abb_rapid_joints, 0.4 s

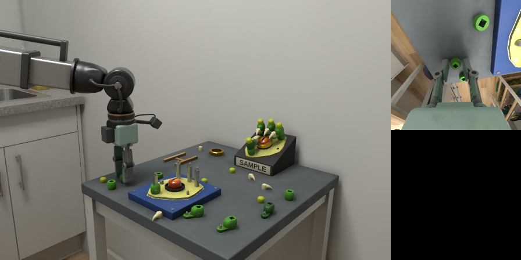R joints 42 81 78 71 0 -81 -31, 497 -400 24, 0 0 -100, -20 -98 0, 31. Torso joints 709. Base. Camera 1 -1083 366, 72 64 -27, 67 -74 1
MoveAbsJ [41.9,80.8,78.2,70.5,0.1,-80.9,-30.5], vmax, fine, tool0;
g_MoveTo 31.4;
Set_torso [709.0];
Set_base [0.0,0.0,0.0];

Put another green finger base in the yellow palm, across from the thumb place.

g_MoveTo 10.3;
Set_base [-0.1,0.0,0.0];
